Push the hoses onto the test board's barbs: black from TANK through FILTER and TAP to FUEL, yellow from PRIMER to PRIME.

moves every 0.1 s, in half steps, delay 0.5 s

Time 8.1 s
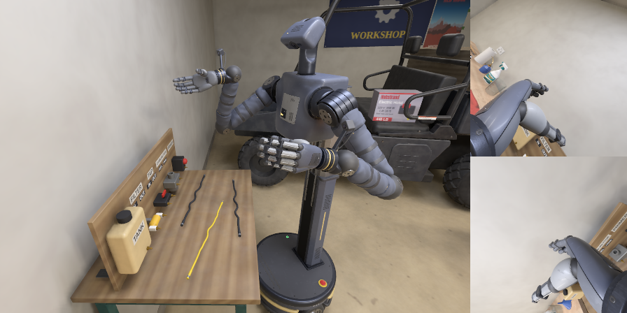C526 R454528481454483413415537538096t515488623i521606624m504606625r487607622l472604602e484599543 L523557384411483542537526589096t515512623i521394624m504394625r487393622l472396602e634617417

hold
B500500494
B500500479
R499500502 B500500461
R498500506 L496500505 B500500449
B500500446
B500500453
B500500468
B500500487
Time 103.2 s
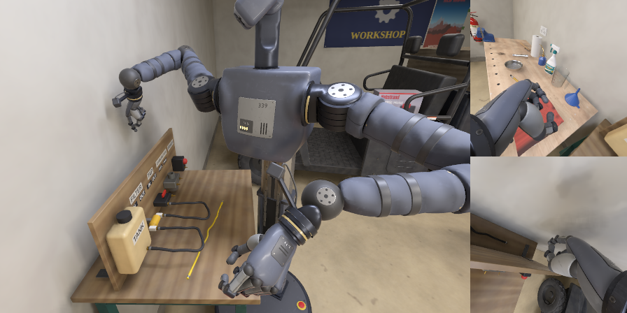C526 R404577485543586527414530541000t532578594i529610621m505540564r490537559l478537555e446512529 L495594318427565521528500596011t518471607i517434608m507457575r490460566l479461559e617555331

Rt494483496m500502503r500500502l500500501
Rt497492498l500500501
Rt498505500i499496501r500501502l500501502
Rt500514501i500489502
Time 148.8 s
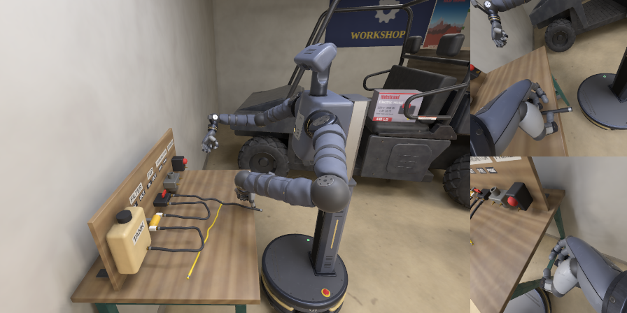C526 R465646564545564438412542479010t517529607i517565608m507544574r490540566l479539560e543614614 L517657447520598501512499401011t518471606i517434608m506457574r490460566l478461559e560588367

hold
hold
L502506500
L502514500
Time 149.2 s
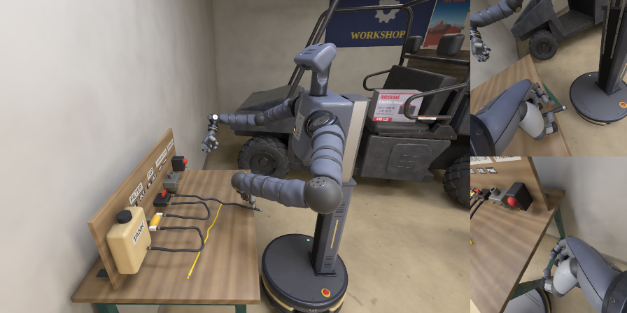C526 R465646564545564438412542479010t517529607i517565608m507544574r490540566l479539560e543614614 L520659447519598499492500400011t518471606i517434608m506457574r490460566l478461559e557590369

L502524498
L502528498500500502500
L502526498
L502520500t500496500i501504500
L502514500i501505500
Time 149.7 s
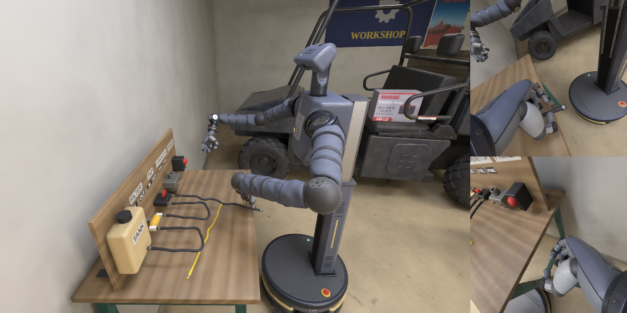C526 R465646564545564438412542479010t517529607i517565608m507544574r490540566l479539560e543614614 L520660447519598498492500400011t518471606i517434608m506457574r490460566l478461559e556590369

L500508500t500496500i501505500
L500504500t500497500i500505500
Li500505500
Li500505500
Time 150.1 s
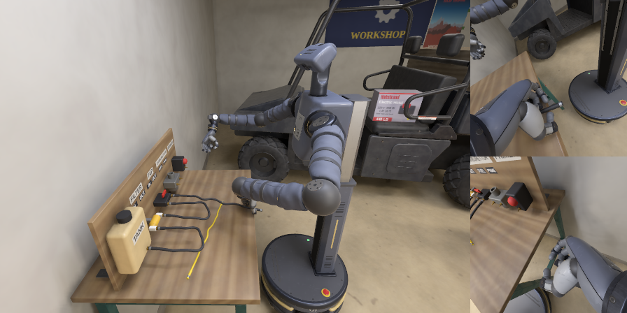C526 R465646564545564438412542479010t517529607i517565608m507544574r490540566l479539560e543614614 L520665447519598498492500400011t518471606i517434608m506457574r490460566l478461559e556592369

Lt500498500i501505500
Lt500497500i501505500
Lt500496500i501506499
Lt500496498i501505497
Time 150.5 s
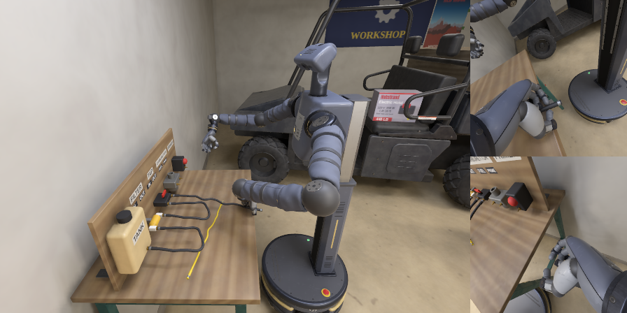C526 R465646564545564438412542479010t517529607i517565608m507544574r490540566l479539560e543614614 L520667447519598498492500400003t518467606i518440608m506457574r490460566l478461559e556593370

Lt501486491i503514490m500500497r500500498l501500498
Lt503476484i505522482r500500497
L500496500t503478485i505521483m500500497l501499497
L499488504500498498500t502482490i504518488m500500497r500500497
